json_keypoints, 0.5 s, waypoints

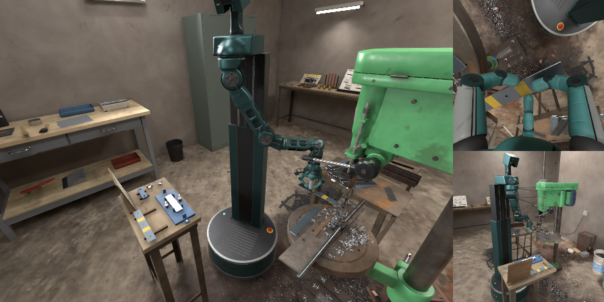R 13 411 776, 4 1 -100, -99 -11 -4, 28, tips 0 -26 137, 12 7 131, -23 13 137. Base. Camera 981 446 1503, -77 -43 -47, -47 88 -4
{"arm": {"points": [8.8, 409.6, 895.6, 36.8, 413.3, 776.5, -10.5, 408.2, 774.8], "thumb": [0.0, -25.6, 136.8], "index": [12.4, 7.2, 131.3], "middle": [-22.8, 13.2, 137.4]}, "base": [0.0, 0.0, 0.000]}

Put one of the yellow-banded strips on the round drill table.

{"arm": {"points": [21.1, 436.0, 893.1, 43.2, 442.8, 774.2, 10.5, 439.3, 772.5], "thumb": [0.0, -16.3, 131.5], "index": [12.8, 6.4, 131.4], "middle": [-13.2, 5.8, 131.4]}}
